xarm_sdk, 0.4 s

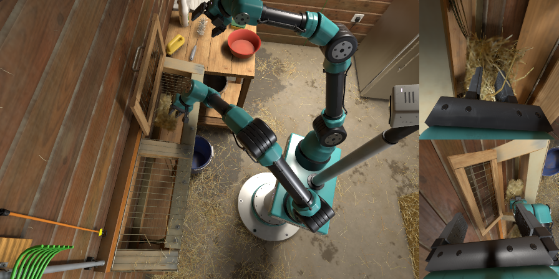R 691 -236 1395, 64 16 -75, -73 -18 -66, 94. L 761 -22 1018, 48 31 -82, 83 15 54, 27. Camera 427 527 2135, 10 -39 -92, -94 -34 4
right.set_servo_cartesian([690.7, -235.9, 1395.5, -139.0, -0.1, -76.1])
right.set_gripper_position(850)
left.set_servo_cartesian([761.3, -22.4, 1017.7, 146.6, -10.6, 106.8])
left.set_gripper_position(241)

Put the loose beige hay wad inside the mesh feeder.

left.set_servo_cartesian([763.5, -20.8, 1009.9, 149.3, -18.0, 96.6])
left.set_gripper_position(153)
